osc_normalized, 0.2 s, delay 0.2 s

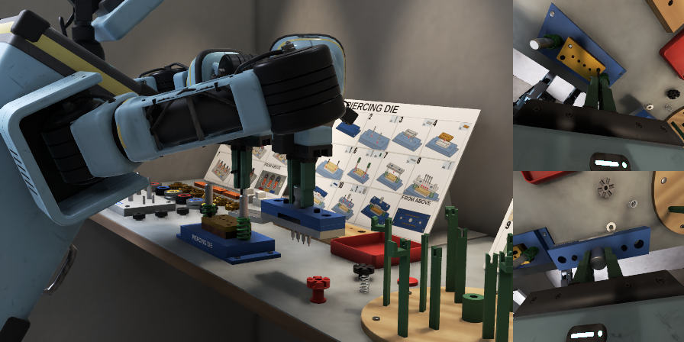R 436 -237 143, 1 0 -100, 8 -100 0, 24. L 435 -6 135, 0 0 -100, 51 -86 0, 4. Base. Camera -185 -1345 384, 43 89 -15, 90 -44 0

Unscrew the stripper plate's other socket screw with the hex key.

[0.000, 0.000, 0.000, 0.000, 0.000, 0.000, 0.99, 0.001, 0.000, -0.036, -0.002, -0.001, -0.060, 1.00, 0.000, 0.000, 0.000]
